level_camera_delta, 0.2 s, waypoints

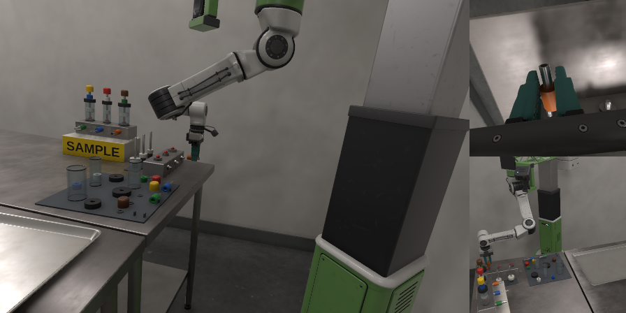R -150 325 1177, 0 100 -1, -10 0 -99, 22. Base. Camera 373, 3 24 97, 99 -12 0

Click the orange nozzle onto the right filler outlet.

R500502507501502501489 B500500500
